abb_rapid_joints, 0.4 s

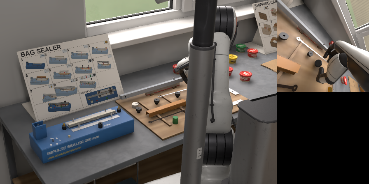R joints 28 19 108 3 14 -41, 640 -303 52, -1 -33 -95, 100 -4 0, 28, tips 23 32 154, 24 101 156, 9 62 106, -14 57 94, -31 55 84. Torso joints 388. Base. Camera -729 631 887, 80 -39 -47, -43 -90 1
MoveAbsJ [27.6,19.1,107.6,3.2,14.1,-41.4], vmax, fine, tool0;
g_MoveTo 28.2;
Set_thumb [23.4,31.8,154.4];
Set_index [23.7,100.8,156.4];
Set_middle [9.2,62.0,105.7];
Set_ring [-13.9,56.8,93.9];
Set_little [-30.5,55.4,84.3];
Set_torso [388.5];
Set_base [0.0,0.0,0.0];

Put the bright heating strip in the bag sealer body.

MoveAbsJ [27.9,21.0,107.8,5.7,11.8,-43.1], vmax, fine, tool0;
g_MoveTo 28.4;
Set_thumb [23.4,32.1,154.3];
Set_index [23.6,101.4,156.5];
Set_middle [9.2,62.1,105.3];
Set_ring [-13.9,56.7,93.9];
Set_little [-30.1,55.2,83.5];
Set_base [0.1,0.0,0.0];
